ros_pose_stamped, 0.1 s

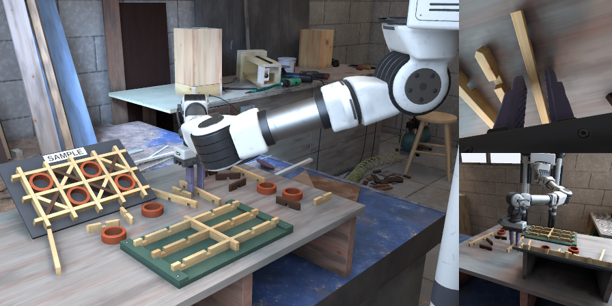R 787 -121 22, 0 0 -100, -32 -95 0, 22. Base. Camera 91 888 515, 48 -82 -31, -86 -51 1
pose: {position: {x: 0.7869, y: -0.1207, z: 0.0220}, orientation: {x: -0.987, y: 0.163, z: -0.002, w: 0.000}}
gripper: {position: 0.0221}
base: {forward: 0.0000, left: 0.0000, turn_left: 0.000}

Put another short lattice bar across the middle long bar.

pose: {position: {x: 0.7870, y: -0.1206, z: 0.0223}, orientation: {x: -0.987, y: 0.163, z: -0.003, w: 0.000}}
gripper: {position: 0.0001}
base: {forward: -0.0001, left: 0.0000, turn_left: 0.000}
